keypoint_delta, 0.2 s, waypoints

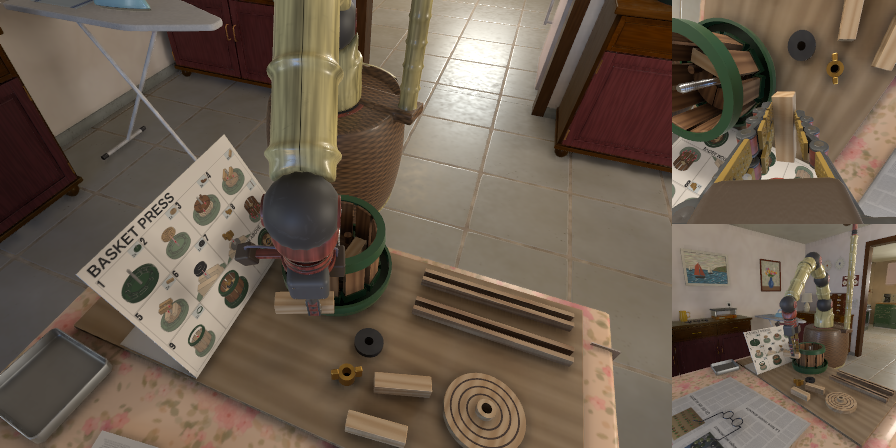R -35 557 379, 0 96 27, 1 27 -96, 27. Base. Camera 1519, 0 71 70, 100 0 0

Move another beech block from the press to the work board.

R493554501523505485506499505 B500500500
